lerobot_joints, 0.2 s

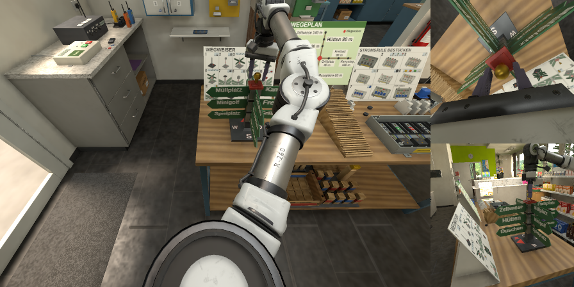R joints 37 105 -86 41 -84 104 -149, 892 -181 1120, 1 -1 -100, 43 90 0, 44. Torso joints 676. Base. Camera 247 -1 1464, 65 -1 -76, -2 -100 0
{"j1.pos": 36.6, "j2.pos": 104.9, "j3.pos": -85.5, "j4.pos": 40.9, "j5.pos": -83.8, "j6.pos": 103.6, "j7.pos": -149.1, "grip.pos": 40, "t1.pos": 676.1, "forward.pos": 0.0, "left.pos": 0.0, "turn_left.pos": 0.0}

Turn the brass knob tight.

{"j1.pos": 36.6, "j2.pos": 104.9, "j3.pos": -85.5, "j4.pos": 40.9, "j5.pos": -83.9, "j6.pos": 103.6, "j7.pos": -149.2, "grip.pos": 3, "t1.pos": 676.1, "forward.pos": -0.1, "left.pos": 0.0, "turn_left.pos": 0.0}
